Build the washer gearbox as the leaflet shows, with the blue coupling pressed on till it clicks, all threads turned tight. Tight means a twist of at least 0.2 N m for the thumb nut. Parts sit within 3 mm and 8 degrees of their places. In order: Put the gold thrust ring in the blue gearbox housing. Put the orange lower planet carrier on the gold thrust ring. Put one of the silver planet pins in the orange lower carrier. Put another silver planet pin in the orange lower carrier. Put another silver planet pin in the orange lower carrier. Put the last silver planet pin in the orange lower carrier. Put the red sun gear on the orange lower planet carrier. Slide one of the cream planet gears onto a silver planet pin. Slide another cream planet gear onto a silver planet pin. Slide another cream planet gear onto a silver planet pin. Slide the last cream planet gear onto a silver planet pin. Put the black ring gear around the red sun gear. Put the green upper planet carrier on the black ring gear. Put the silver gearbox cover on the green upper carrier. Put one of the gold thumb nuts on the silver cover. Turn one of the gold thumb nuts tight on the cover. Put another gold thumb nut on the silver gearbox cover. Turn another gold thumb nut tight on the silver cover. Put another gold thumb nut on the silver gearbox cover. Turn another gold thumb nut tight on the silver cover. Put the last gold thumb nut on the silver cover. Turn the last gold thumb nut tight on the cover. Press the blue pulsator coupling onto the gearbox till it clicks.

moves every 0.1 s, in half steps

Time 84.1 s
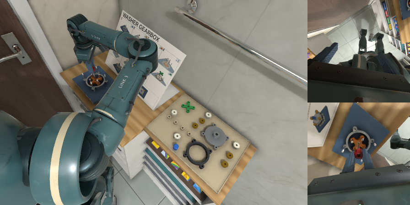C555 R439645392500600500500500400022e499583348 L353561321499600500600501501110e297542286

R500506502
R500510500
R500510500
R500510500500500498500
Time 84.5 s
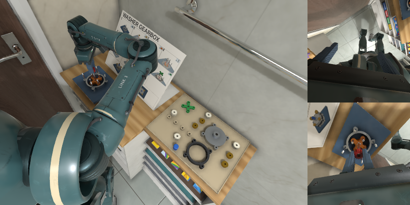C555 R439646393501600501500501400022e499584348 L353561321499600500600501501110e297542286

R500508500
R500508500
hold
hold
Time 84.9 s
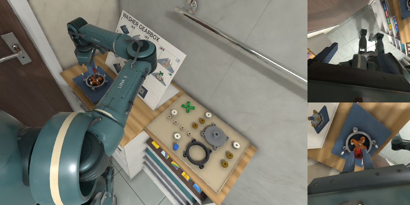C555 R439648393502600501500500400022e499584348 L353561321499600500600501501110e297542286

hold
R500508500
R500518500
R500532500
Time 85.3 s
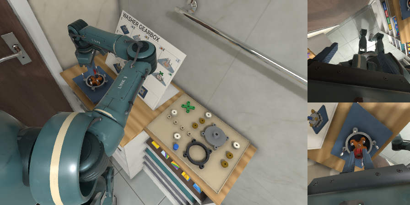C555 R439650393502600501500501400022e499585348 L353561321499600500600501501110e297542286

R500542500
R500548500
R500544502
R500532500
